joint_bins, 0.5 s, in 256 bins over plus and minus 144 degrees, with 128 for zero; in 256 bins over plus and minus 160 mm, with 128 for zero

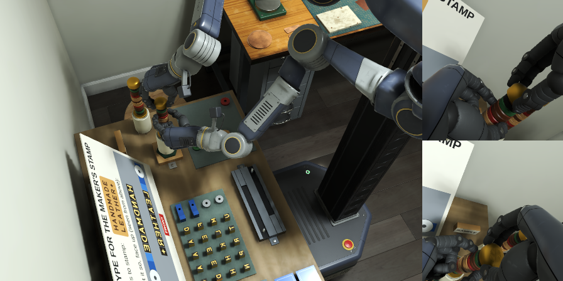R joints 35 89 -96 97 51 -85 93, 547 -164 1079, 0 0 -100, 89 -45 0, 25, tips 12 26 124, 24 64 124, 7 69 125, -10 43 56, -22 42 51. L joints -67 75 126 77 18 -60 -47, 545 -161 1028, 15 -95 -26, -99 -15 0, 14, tips 16 -27 124, 16 -66 125, 6 -45 63, -10 -42 56, -22 -42 51. Torso joints 696. Base. Camera 669 549 2022, -19 -50 -85, -94 35 0

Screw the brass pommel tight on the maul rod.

128 128 128 128 128 128 128 94 121 98 139 130 142 132 129 149 135 128 127 128 128 128 128 128 128 128 128 128 128 128 0 128 128 128 128 128 128 128 128 128 128 128 128 128 128 128 128 128 128 128
